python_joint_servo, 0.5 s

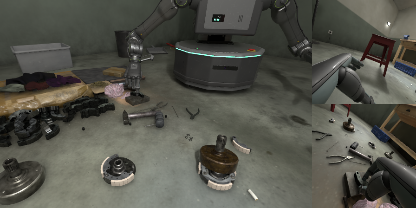R joints -21 50 122 36 -51 17, 408 -485 49, 7 1 -100, 99 8 7, 4, tips 19 40 147, 19 71 149, 8 54 74, -12 52 66, -26 50 60. L joints -23 46 116 25 -7 77, 492 444 162, 63 -62 -47, -77 -56 -31, 114, tips 18 13 147, 25 -124 148, 5 -124 149, -15 -125 145, -33 -123 122. Torso joints 17. Camera 1248 -295 432, -88 -9 -47, -11 99 2
right.servo_j([-0.368, 0.874, 2.125, 0.627, -0.895, 0.299])
right.gripper.move(0.004)
right.move_thumb(0.019, 0.040, 0.147)
right.move_index(0.019, 0.071, 0.149)
right.move_middle(0.008, 0.054, 0.074)
right.move_ring(-0.012, 0.052, 0.066)
right.move_little(-0.026, 0.050, 0.060)
left.servo_j([-0.404, 0.806, 2.025, 0.429, -0.129, 1.338])
left.gripper.move(0.114)
left.move_thumb(0.018, 0.013, 0.147)
left.move_index(0.025, -0.124, 0.148)
left.move_middle(0.005, -0.124, 0.149)
left.move_ring(-0.015, -0.125, 0.145)
left.move_little(-0.033, -0.123, 0.122)
torso.move(0.017)

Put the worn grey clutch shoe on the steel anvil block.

right.gripper.move(0.013)
right.move_thumb(0.019, 0.034, 0.147)
right.move_index(0.018, 0.078, 0.149)
right.move_middle(0.008, 0.054, 0.076)
right.move_ring(-0.012, 0.051, 0.068)
right.move_little(-0.026, 0.050, 0.061)
left.servo_j([-0.404, 0.806, 2.024, 0.429, -0.129, 1.337])
